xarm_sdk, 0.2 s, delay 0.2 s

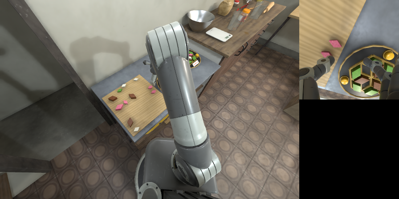R 640 153 88, 4 -1 -100, 93 -36 4, 75, tips 0 -50 176, 30 122 160, 0 48 178, -30 124 157. Camera 9 162 783, 53 4 -84, 7 -100 0
arm.set_servo_cartesian([640.3, 153.3, 88.0, 177.5, -0.5, 69.0])
arm.set_gripper_position(416)
arm.move_thumb(0.0, -50.1, 175.5)
arm.move_index(30.3, 121.9, 159.5)
arm.move_middle(0.0, 47.7, 177.6)
arm.move_ring(-30.3, 124.3, 157.2)

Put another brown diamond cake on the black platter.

arm.set_servo_cartesian([536.6, 201.8, 93.7, 178.2, 0.0, 79.0])
arm.set_gripper_position(417)
arm.move_thumb(0.0, -50.3, 175.4)
arm.move_index(30.3, 126.1, 155.4)
arm.move_middle(0.0, 47.8, 177.5)
arm.move_ring(-30.3, 124.2, 157.2)
